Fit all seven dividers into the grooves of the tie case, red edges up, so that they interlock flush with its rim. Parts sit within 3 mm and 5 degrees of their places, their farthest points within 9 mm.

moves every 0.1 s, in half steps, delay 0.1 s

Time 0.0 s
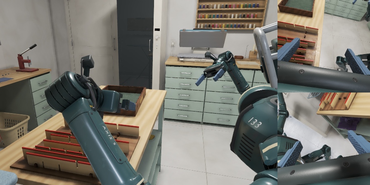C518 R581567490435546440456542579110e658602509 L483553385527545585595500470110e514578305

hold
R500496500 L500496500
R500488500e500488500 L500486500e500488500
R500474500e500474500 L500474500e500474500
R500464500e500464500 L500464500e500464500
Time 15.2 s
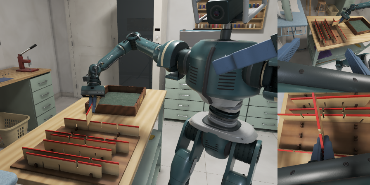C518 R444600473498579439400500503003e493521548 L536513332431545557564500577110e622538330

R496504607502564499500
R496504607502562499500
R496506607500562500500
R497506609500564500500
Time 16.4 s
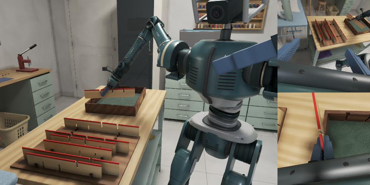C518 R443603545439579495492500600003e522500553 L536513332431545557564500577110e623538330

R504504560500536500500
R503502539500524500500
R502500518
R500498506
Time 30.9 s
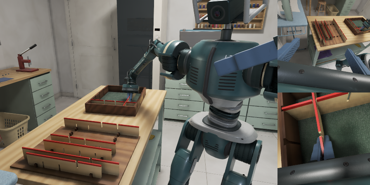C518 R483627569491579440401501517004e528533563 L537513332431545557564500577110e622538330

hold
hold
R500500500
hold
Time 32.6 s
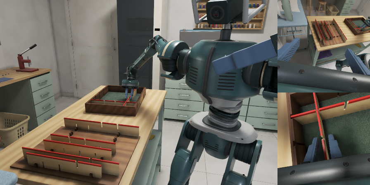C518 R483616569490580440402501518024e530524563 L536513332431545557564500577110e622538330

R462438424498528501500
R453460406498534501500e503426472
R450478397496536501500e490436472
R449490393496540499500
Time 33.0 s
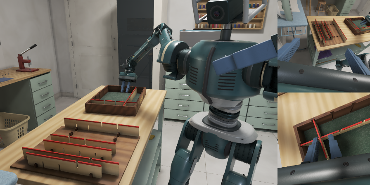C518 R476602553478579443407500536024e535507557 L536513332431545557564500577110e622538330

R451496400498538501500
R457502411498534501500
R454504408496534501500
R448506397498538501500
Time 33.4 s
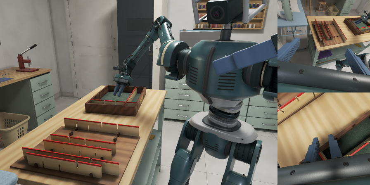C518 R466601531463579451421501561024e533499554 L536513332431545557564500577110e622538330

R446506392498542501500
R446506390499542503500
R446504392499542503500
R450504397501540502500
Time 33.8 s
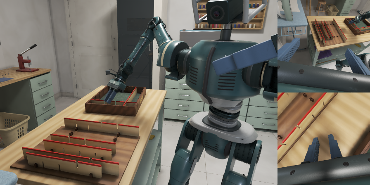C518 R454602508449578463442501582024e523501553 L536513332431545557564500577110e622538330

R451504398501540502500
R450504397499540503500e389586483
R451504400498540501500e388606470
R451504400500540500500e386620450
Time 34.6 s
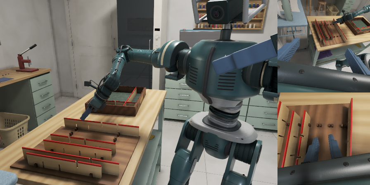C518 R433603463435576499500501600024e477541535 L536513332431545557564500577110e622538330

R470504424503528501500
R480502448501520502500e473532427
R490500472500510500500
R496500489
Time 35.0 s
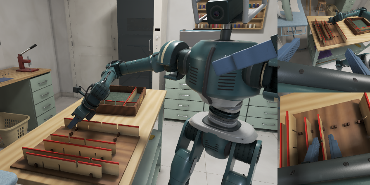C518 R427604446436575514521500598024e467556513 L536513332431545557564500577110e622538330

hold
hold
R500504500501500502500
R499518498
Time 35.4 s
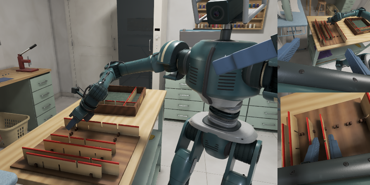C518 R426604445436575515522500597024e467557511 L536513332431545557564500577110e622538330

R501538496503500501500
R500552494
R501560496502500499500
R500562500
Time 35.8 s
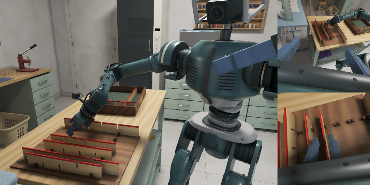C518 R426611444435575516522499597024e467560510 L536513332431545557564500577110e622538330

R502556499
R500542500
R502528499
R500512500
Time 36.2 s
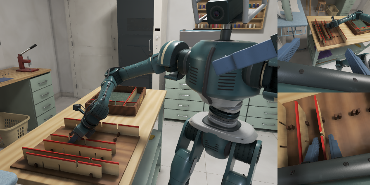C518 R426623444436575516523498597024e468564508 L536513332431545557564500577110e622538330

R500504500
hold
R500500500500500500476
hold
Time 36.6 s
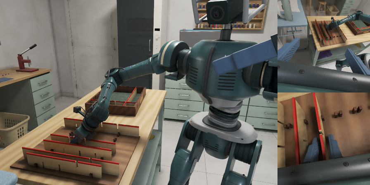C518 R426625444435575516522498597024e468565507 L536513332431545557564500577110e622538330

hold
hold
hold
hold
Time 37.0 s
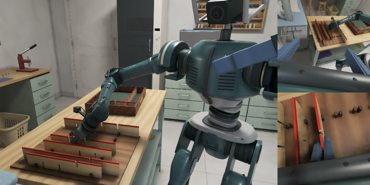C518 R426625444435575516522498597004e468565507 L536513332431545557564500577110e622538330

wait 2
R500478500
R500454500
R502428499
R502412506
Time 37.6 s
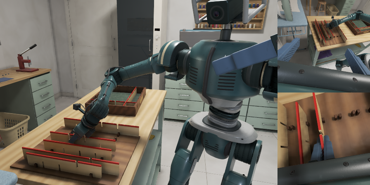C518 R426620444435575516522498597003e467563508 L536513332431545557564500577110e622538330

R506412530
R512424559
R515448588
R518468604500498500500
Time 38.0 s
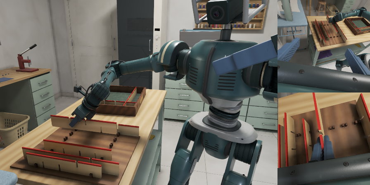C518 R428602451435575516522498597003e468554516 L536513332431545557564500577110e622538330

R520484614
R520494616
R522502619500500500500
R522506621498498501500e589406569
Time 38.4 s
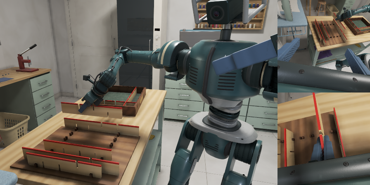C518 R432597475435575515521498598003e480537538 L536513332431545557564500577110e622538330

R523506623e598410559
R523504623e596418541
R522506626500500500500e594426527
R520506622500498500500e592438522
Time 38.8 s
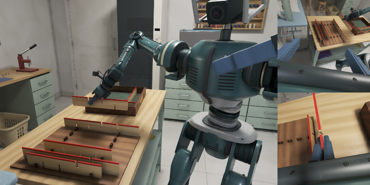C518 R437599502435575514520499598003e500517551 L536513332431545557564500577110e622538330

R523506623
R523504623501498502500
R523504623
R522506621
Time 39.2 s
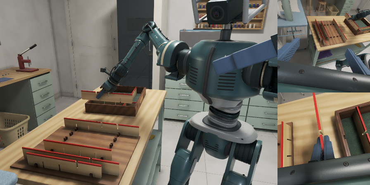C518 R441600529435575513519500598003e519506555 L536513332431545557564500577110e622538330

R522506621499498498500
R522506621
R522504613
R519504599501498502500
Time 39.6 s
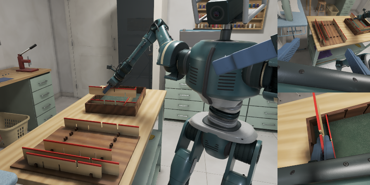C518 R446602556435575512518500598003e530503556 L536513332431545557564500577110e622538330

R516504577
R511504551
R504500524
R500500506
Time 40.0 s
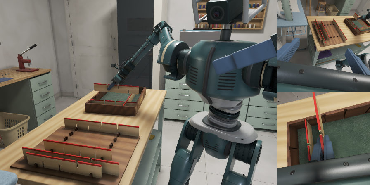C518 R449603573434575511517500599003e535506557 L536513332431545557564500577110e622538330

hold
R500500500
R500502500
R500518500501500497500
R499536498
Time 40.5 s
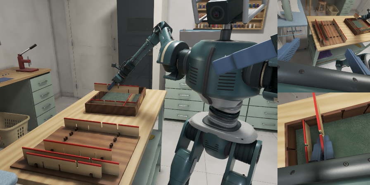C518 R449603574435575511517500599003e535507557 L536513332431545557564500577110e622538330

R499542498501502497500
R500540500
R500534500
R500532500
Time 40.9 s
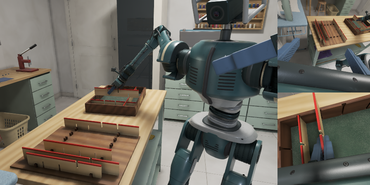C518 R449611574436576512518499598003e533513560 L536513332431545557564500577110e622538330

R502534499
R500540500
R500542500
R500540500
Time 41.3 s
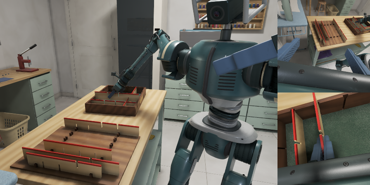C518 R449618574437576512518499598003e532519562 L536513332431545557564500577110e622538330

R500538500
R500534500
R500522500
R502516499500500500500
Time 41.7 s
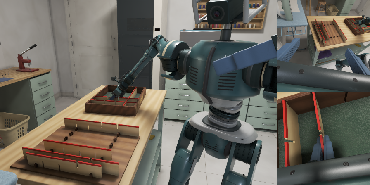C518 R449625574436576513517498598004e533527563 L536513332431545557564500577110e622538330

hold
hold
R499504503500500500500
hold
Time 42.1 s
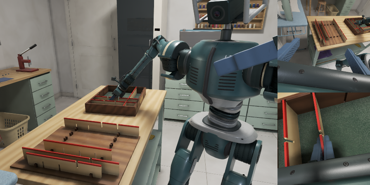C518 R449625574436576513518498598003e532526563 L537513332431545557564500577110e622538330

hold
hold
R500502500500500500500
hold
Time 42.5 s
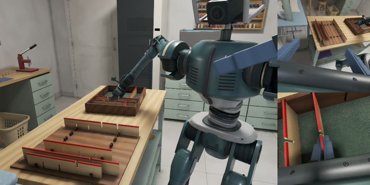C518 R449625574437576513517498598003e532526563 L536513332431545557564500577110e622538330

hold
hold
R500500500500500500500
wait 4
R500500500500500500510
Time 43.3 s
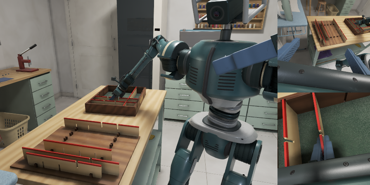C518 R449625574437577513517498598003e532526563 L536513332431545557564500577110e622538330

hold
hold
hold
R500494500500500500510
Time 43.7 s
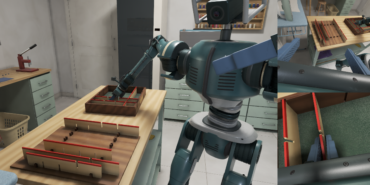C518 R449625574437577513517498598013e532526563 L536513332431545557564500577110e622538330

R500480500501500502500
R500458500
R499430498
R494416483
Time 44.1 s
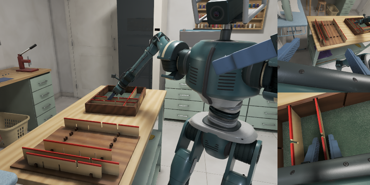C518 R449619574436576513518498598023e533522562 L536513332431545557564500577110e622538330

R485420455499500503500
R475438428
R468458407499502503500
R464478394e461480484
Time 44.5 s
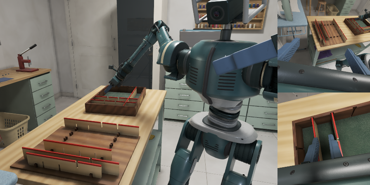C518 R446603563435575513518499598023e530505556 L536513332431545557564500577110e622538330

R462490388501502502500
R461498386501502504500
R460504383499502504500
R461506385e431534496
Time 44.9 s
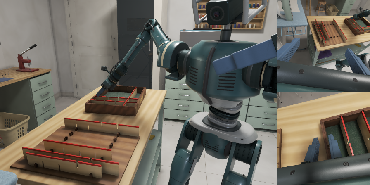C518 R438601538434574514520499598023e520503553 L536513332431545557564500577110e622538330

R460506383499502503500e426546494
R461506385e419556485
R462508382499502504500e418568482
R463506386e420576475
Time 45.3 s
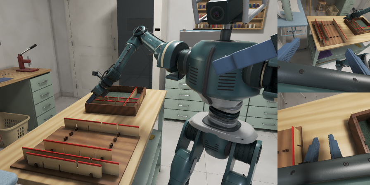C518 R429602512433573515521499598023e503513551 L536513332431545557564500577110e622538330

R465504396501502502500
R470504413501502502500
R480504435
R487502462
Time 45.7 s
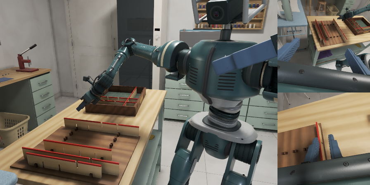C518 R423603490432571516523500597023e487529544 L536513332431545557564500577110e622538330

R495500485
hold
hold
hold
R500518500
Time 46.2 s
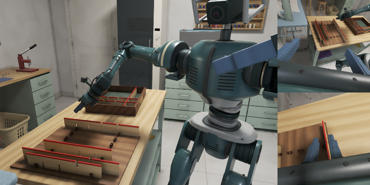C518 R421603487431571516523500597023e483533542 L536513332431545557564500577110e622538330

R500538500503500501500
R499552498504500501500
R500560500
R502558499
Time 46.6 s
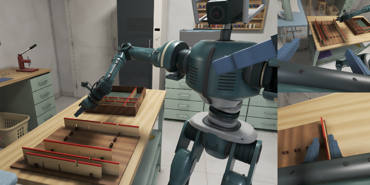C518 R421610487431570517523498597023e481536540 L536513332431545557564500577110e622538330

R502552499
R502540499
R502526499
R500514500
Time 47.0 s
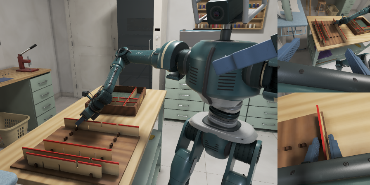C518 R422622487431570517522498597023e479541537 L536513332431545557564500577110e622538330

hold
hold
R500500500500500500476
hold
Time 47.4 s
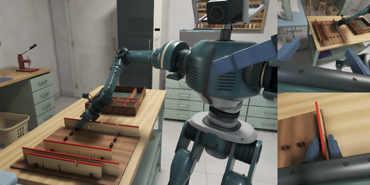C518 R422623487431571517522498597023e478542536 L536513332431545557564500577110e622538330

hold
hold
hold
hold
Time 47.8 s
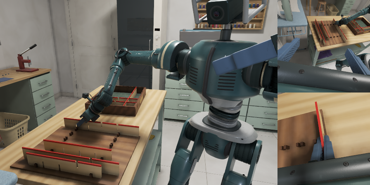C518 R422623487431571517522498597003e478542536 L536513332431545557564500577110e622538330

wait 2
R500478500
R500454500
R501428502
R502410506500498500500
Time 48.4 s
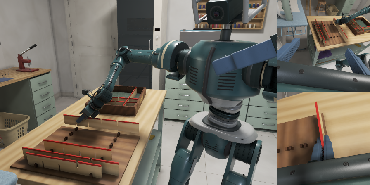C518 R422619487431570517522498597003e479540538 L536513332431545557564500577110e622538330

R512412523500484500500
R523426543500470500500e577412552
R531450559501460502500
R535472566499456503500
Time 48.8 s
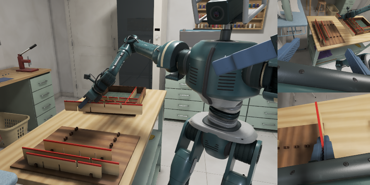C518 R425599493429570506507498600003e490525546 L536513332431545557564500577110e622538330

R538486569500452500500
R543492572500450500500
R544498574500450500500
R547502575499448498500
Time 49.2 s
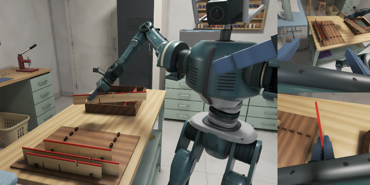C518 R434596509431570480471498596003e512507553 L536513332431545557564500577110e622538330

R550506578499446498500
R552508579499446498500e556514517
R554508583500444500500e536518513
R554506585500442500500
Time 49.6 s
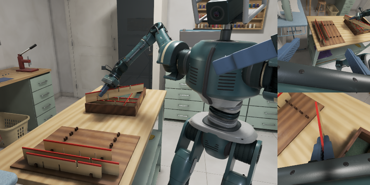C518 R445598527445570455435499576003e529508557 L536513332431545557564500577110e622538330

R559508588499440498500
R559508588499440498500
R553508581500446500500
R547506571500452500500
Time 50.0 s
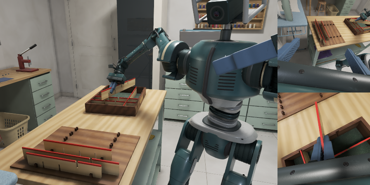C518 R457600547471570435409499541003e530515560 L536513332431545557564500577110e622538330

R534504550499464498500
R519502531499478498500
R509502514502488499500
hold
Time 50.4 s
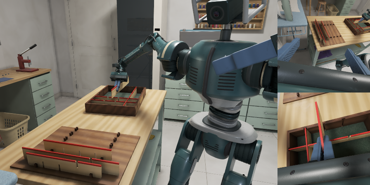C518 R464601557487570430402500518003e525522561 L536513332431545557564500577110e622538330

hold
hold
hold
hold
R497516499
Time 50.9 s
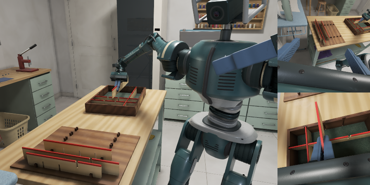C518 R464601557488571430402500517003e524522561 L536513332431545557564500577110e622538330

R496534499502500499500
R496540499504500499500
R498538501
R498532501
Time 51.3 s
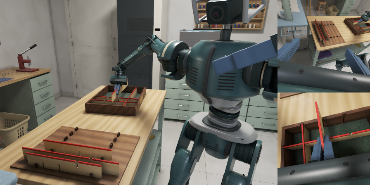C518 R463608557489572431401501517003e522525562 L536513332431545557564500577110e622538330

R498528501
R500528500
R500530500
R498534501
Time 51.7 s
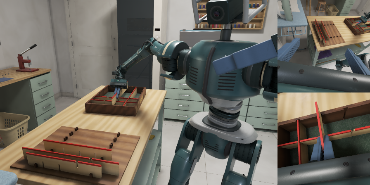C518 R463614557488572432401500517003e521530562 L536513332431545557564500577110e622538330

R498534501
R499536498
R498536501
R498534501
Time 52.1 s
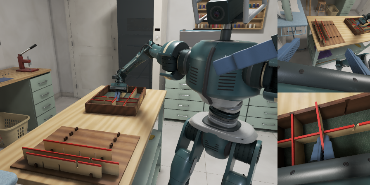C518 R463621557488572431401501517003e519535562 L536513332431545557564500577110e622538330

R498530501
R498518501
hold
hold
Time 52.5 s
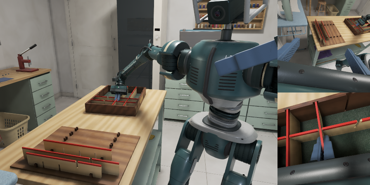C518 R463624557489572432401500517003e517538561 L537513332431545557564500577110e622538330

hold
R498502501
hold
R498502501500500500500
hold
